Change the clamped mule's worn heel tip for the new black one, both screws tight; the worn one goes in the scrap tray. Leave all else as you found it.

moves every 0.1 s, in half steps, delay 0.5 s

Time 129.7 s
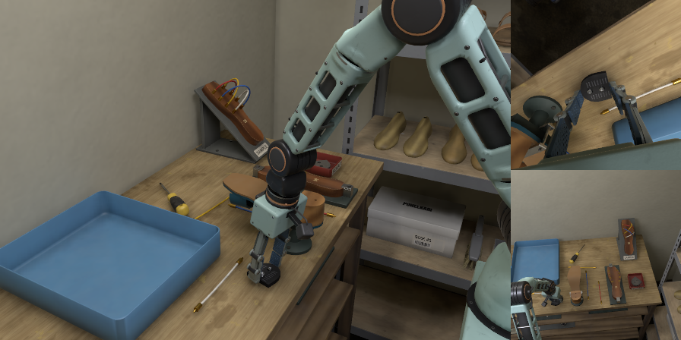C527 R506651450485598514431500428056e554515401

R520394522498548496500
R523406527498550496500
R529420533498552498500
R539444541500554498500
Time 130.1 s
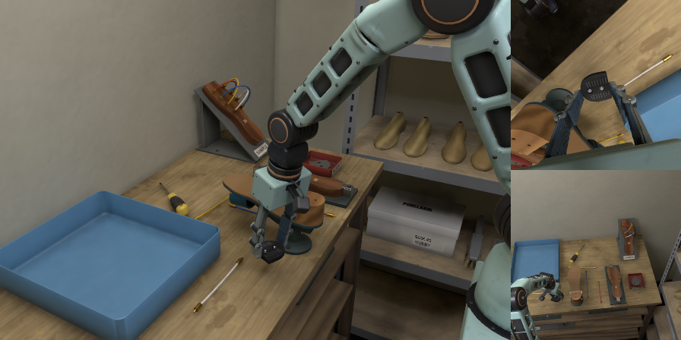C527 R509632453490598516414499449056e562509393

R549466551502558498500
R555486557504560498500
R557498559504560498500
R551506551504552498500
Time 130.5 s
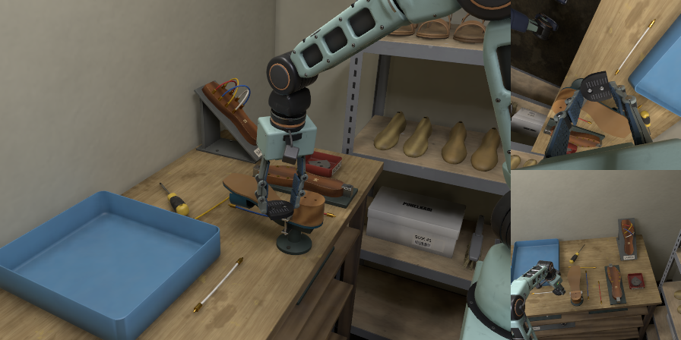C527 R513614458496599516402500479056e570506389

R543510543506544498500e464516503
R527512527504530498500
R514510514504516500500
R506506506502506500500
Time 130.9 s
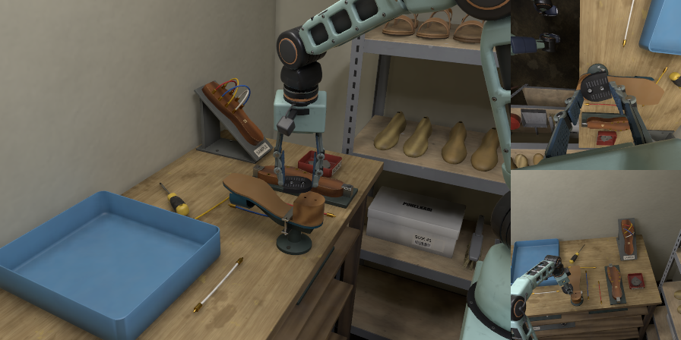C527 R525610469505598517403501524056e567507391

hold
hold
hold
R500500500
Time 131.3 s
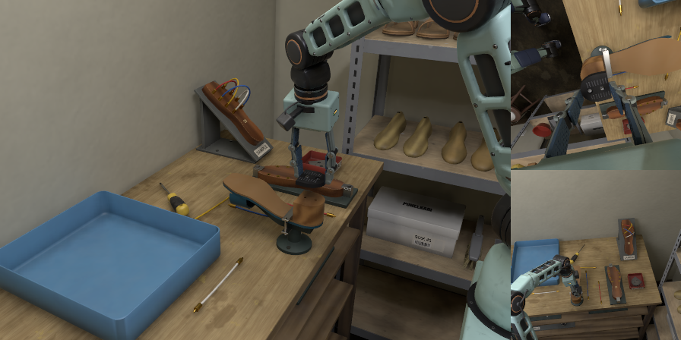C527 R531612476510598518411500546056e561509391

R498506498
R496518492500498500500
R494526488500496500500
R494530488500496500500
R496526490
R498520494
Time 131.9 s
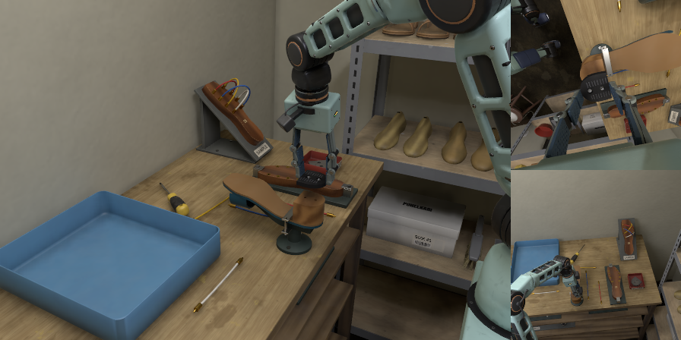C527 R531613476510598518412500547056e561510391

R500512498
R500510500
R502508502
R500508500
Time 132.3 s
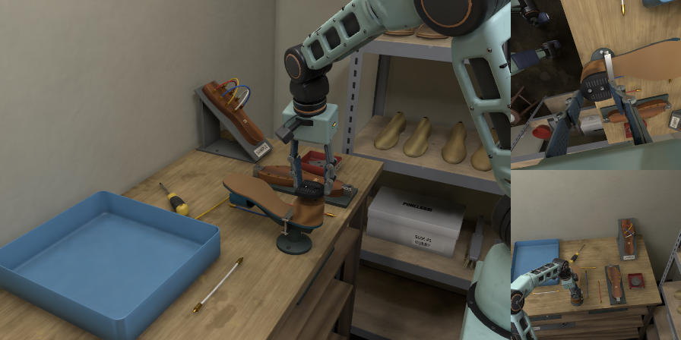C527 R530619474510598519411501545056e559511391

R500506500500498498521
hold
hold
R500500500
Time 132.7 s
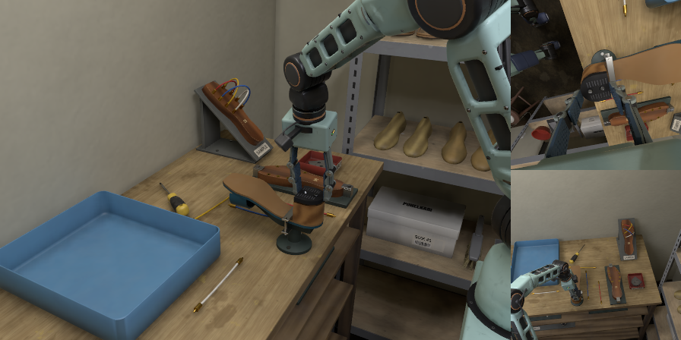C527 R530621474510598519411500545056e558511391

hold
hold
hold
hold
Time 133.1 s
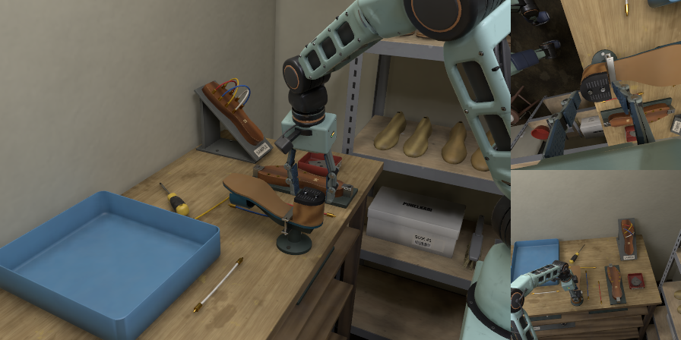C527 R530622474510598519410501544078e557512392

R500494500
R498484500500500502478
R496466502500498502500
R490450506502494500500
R474444511502486500500
R458452519502480502500
R439472531504476502500
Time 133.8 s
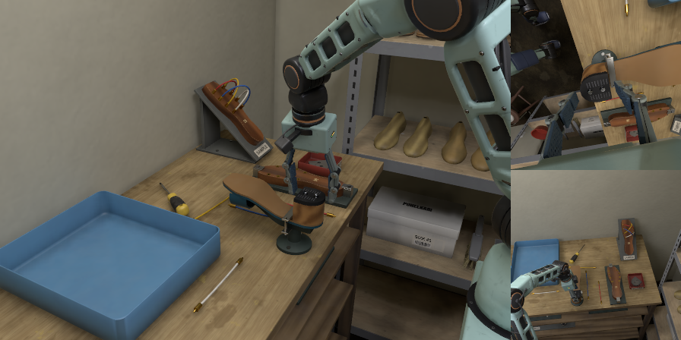C527 R530621474510598519410501544078e558511391

R423494536506474502500
R411512540506472502500
R407520544506470502500
R405522546508468504500
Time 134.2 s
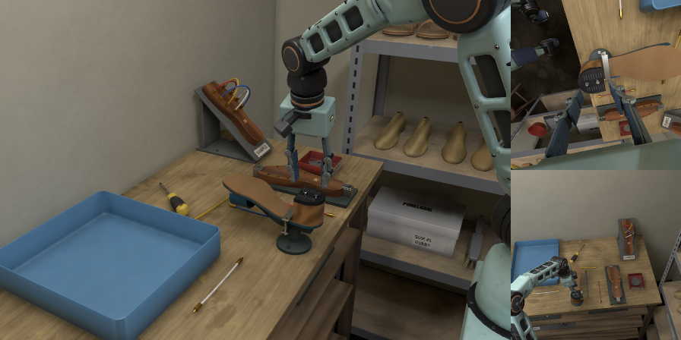C527 R525609476507598521406499535056e562509391

R403524544508468504500
R405522544510468502500
R403524544510468502500e453548533
R403524544510470504500e455552535
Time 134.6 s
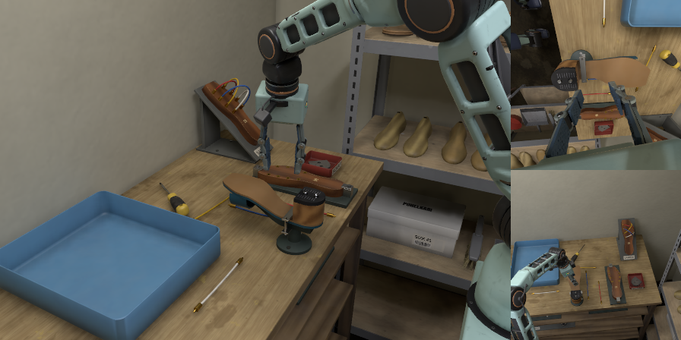C527 R507610484501597525401497515056e552516397

R403524546510470502500
R407526544512470502500
R411534542512470502500
R423548536512474502500
